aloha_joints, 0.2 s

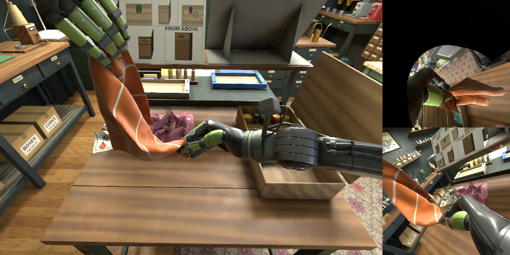R joints 85 54 -86 133 52 -25 116, 386 30 244, -20 90 -38, 98 20 -5, 0, tips 12 44 125, 21 51 126, 2 52 127, -13 47 122, -28 49 109. L joints 120 36 -77 72 151 -110 -100, 399 147 441, 22 -40 -89, 91 40 5, 0, tips 16 -39 125, 21 -52 126, 2 -47 125, -13 -47 121, -28 -49 109. Torso joints 356. Base. Head 0 40. Camera 108 14 538, 76 -1 -65, 0 -100 1
[2.089, 0.628, -1.341, 1.253, 2.628, -1.915, -1.752, 0.00, 0.016, -0.039, 0.125, 0.021, -0.052, 0.126, 0.002, -0.047, 0.125, -0.013, -0.047, 0.121, -0.028, -0.049, 0.109, 1.480, 0.951, -1.509, 2.313, 0.907, -0.434, 2.030, 0.00, 0.012, 0.044, 0.125, 0.021, 0.051, 0.126, 0.002, 0.052, 0.127, -0.013, 0.047, 0.122, -0.028, 0.049, 0.109, 0.356, 0.000, 0.000, 0.000, -0.001, 0.699]

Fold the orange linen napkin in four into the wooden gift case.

[2.090, 0.640, -1.352, 1.247, 2.631, -1.897, -1.697, 0.00, 0.019, -0.072, 0.109, 0.019, -0.032, 0.117, 0.005, -0.039, 0.121, -0.013, -0.047, 0.121, -0.028, -0.049, 0.109, 1.780, 0.991, -1.678, 2.267, 1.288, -0.434, 1.688, 0.00, 0.019, 0.077, 0.110, 0.019, 0.031, 0.117, 0.005, 0.041, 0.121, -0.013, 0.047, 0.122, -0.028, 0.049, 0.109, 0.356, 0.000, 0.000, 0.000, -0.001, 0.700]
